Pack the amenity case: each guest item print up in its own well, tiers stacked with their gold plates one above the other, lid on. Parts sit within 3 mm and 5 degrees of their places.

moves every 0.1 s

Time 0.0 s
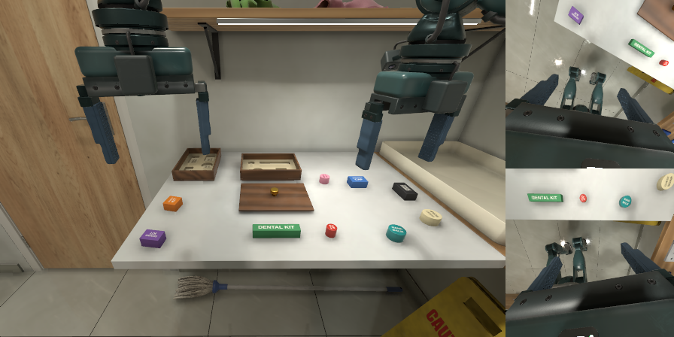C528 R554540329500600500597500524110e605495274 L467532321500600501597499524110e415491267

hold
hold
R500501500e501498500 L500501500e499497500
Re502495501 Le497494501
Re503493502 Le496492502
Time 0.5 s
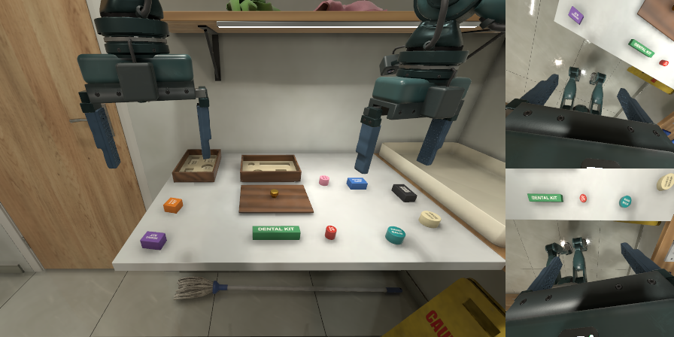C528 R554542329500600500597500524110e605496274 L467534321500600501597499524110e415492267

Re503491502 Le496490502
Re503489502 L500501500e496488502
Re504487503 Le495487502
R500501501e504486503 Le495486503
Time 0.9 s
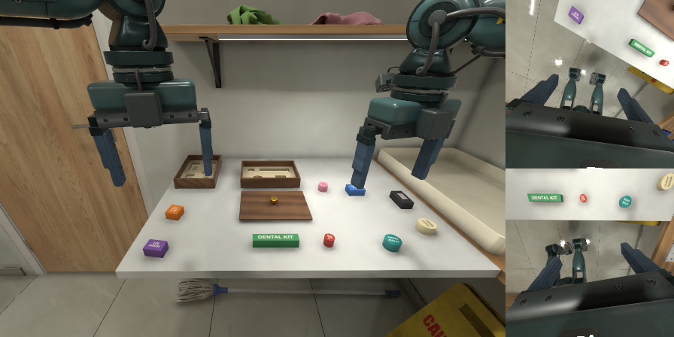C528 R554550329500600499597500524110e607499275 L467541321500600501597500524110e413494268

Re504486504 Le495485503
Re504486504 Le496485503
Re503486503 Le496485503
R500500500e503486503 Le497486503
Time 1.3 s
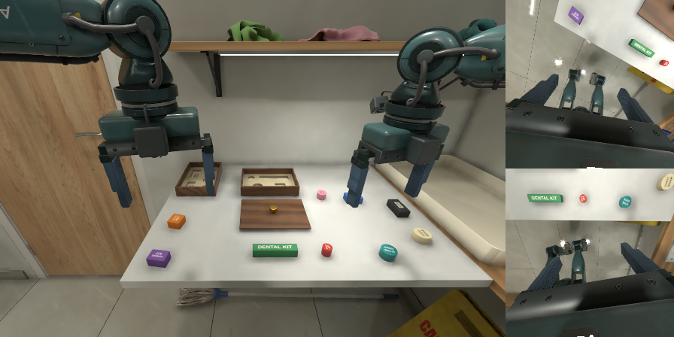C528 R554559329500600499597500524110e608501277 L467550321500600501597500524110e411496270

Re502488503 L500500499e497488503
Re502490503 Le497490503
R500499500e501492502 L500499500e498492502
Re501494502 Le499494501
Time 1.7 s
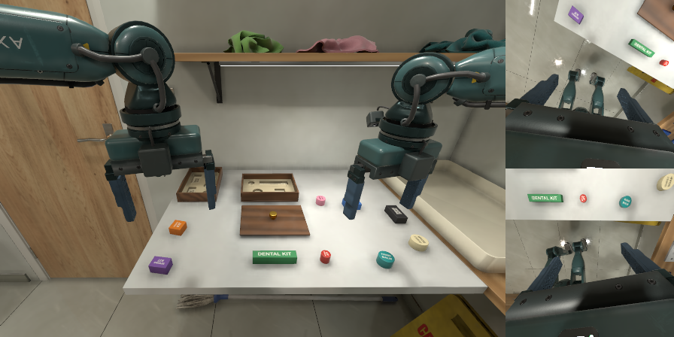C528 R554564329500600499597500524110e609502278 L467556321500600501597499524110e410498271

hold
hold
hold
hold
L490507500
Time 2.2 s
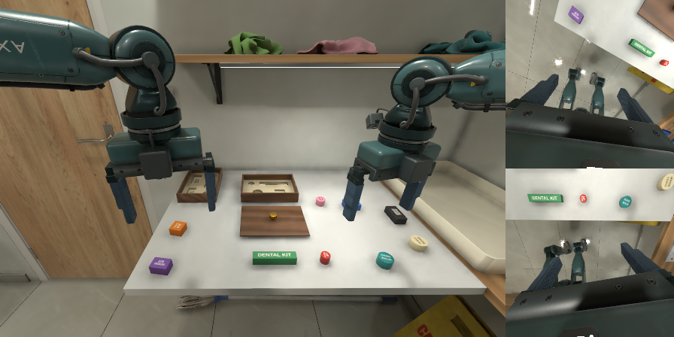C528 R554565329500600499597500524110e609502278 L467556321500600501597499524110e410497271

L479516500
L469524500
L463528500e474512492
L461530500e474513491
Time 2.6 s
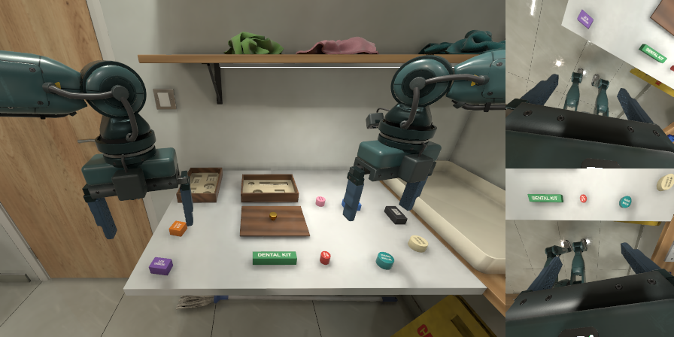C528 R554565329500600499597501524110e609502278 L455566321500600501597499524110e400502269

R500500500 L461530500e475516491
L461530501499500500500e476517491
L461530501e478517491
L461530500e479518490
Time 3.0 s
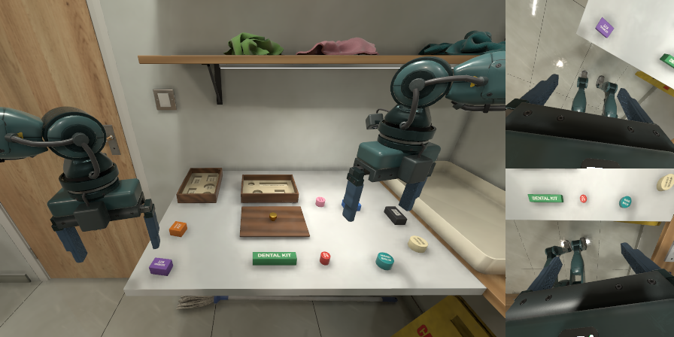C528 R554565329500600499597501524110e609503278 L438580321501600500597499524110e390510265

L462529500e481517489
L471522500
L481514500
L491507500
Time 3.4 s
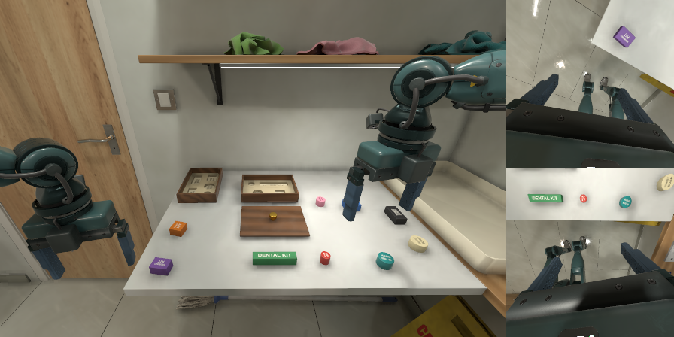C528 R554565329500600499597500524110e609502278 L425589321501600500597499524110e383516261

hold
hold
hold
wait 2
R499500500500501501500
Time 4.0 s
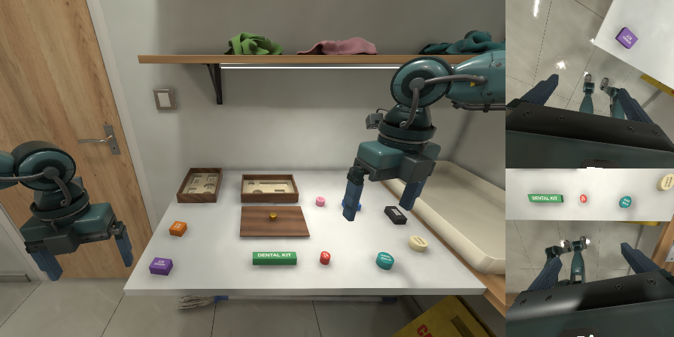C528 R554565329500600499597500524110e609502278 L424590321500600500597500524110e383516261

R498500500500502503500
R497500499499505506500e505503496
R495500499498508510500e507505493
R493500499498510514500e510508491
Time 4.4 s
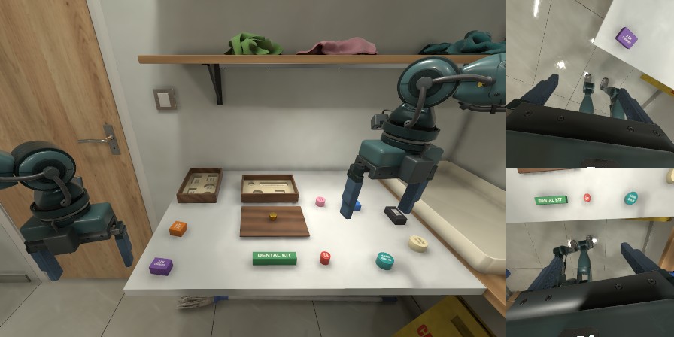C528 R552565329491600498598510517110e611504277 L424590321500600500597500524110e383516261

R490499499498513517500e513512490
R487496500497515520500e514515490
R485493502495517524500e515518489
R483489505493520527500e516521489
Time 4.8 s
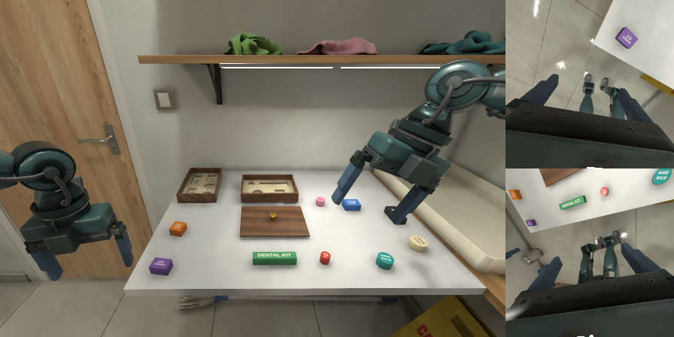C528 R547563329461592499592539493110e617510272 L424590321500600500597500524110e383516261

R482485508492522530500e516525489
R481481511490522533500e516529490
R482476515487523536500e515534493
R484472520484524539500e513536495
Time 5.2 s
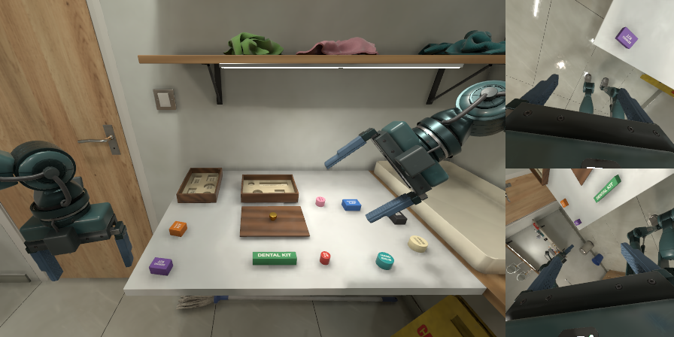C528 R539555334423563507554572457110e624523268 L424590321500600500597500524110e383516261

R486469524481523540500e510539500
R490468528477521541500e507542505
R493469532473520542500e504543509
R494474536469517542500
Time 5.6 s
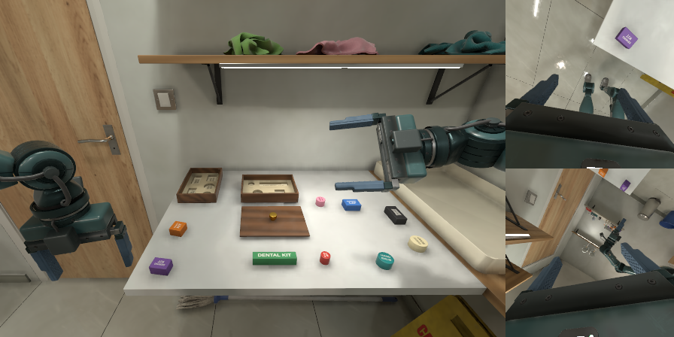C528 R535542347404512526488564424110e627541269 L424590321500600500597500524110e383516261

R493481538465514541500e495540520
R489490540461510539500e490537524
R481499540458506537500e484533531
R470509537455502533500e479529535
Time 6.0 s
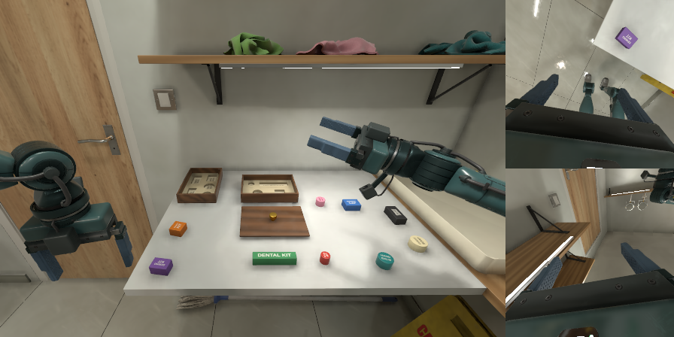C528 R530537364414478546454493411110e623557280 L424590321500600500597500524110e383516261

R457519531453498528500e475524537
R445527523451495522500e470517540
R434534512451493515500
R428539500451492508500e465499540
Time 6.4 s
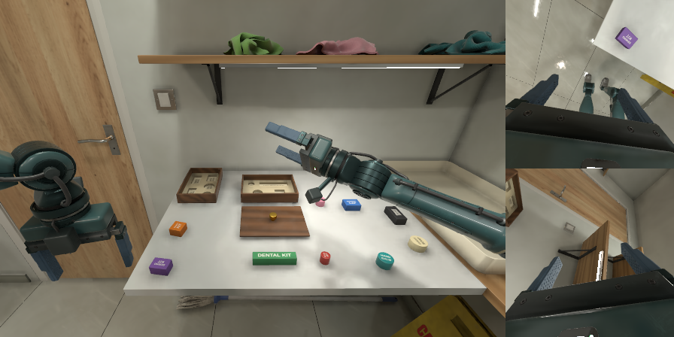C528 R507549374418487556473423442110e610565297 L424590321500600500597500524110e383516261

R429544490452492502500e464491538
R439549485452495495500e466483534
R460549489454501489500e472475527
R484546495457507485500e478469520
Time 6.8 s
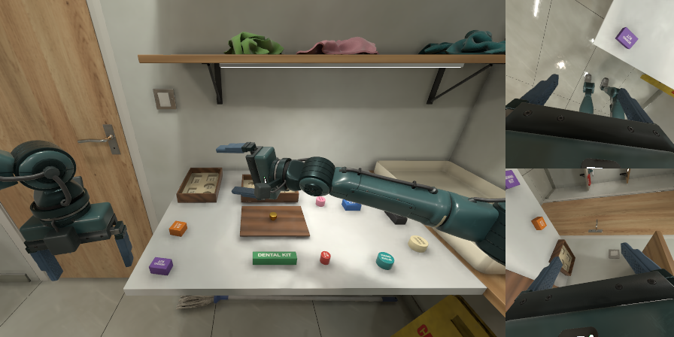C528 R482569369416529547471405506110e595558312 L424590321500600500597500524110e383516261

R502541499461513483500e481469515
R514535499464516482500e484468512
R521529497467518482500e485467508 Le500502500
R526521494471519482500e487466505
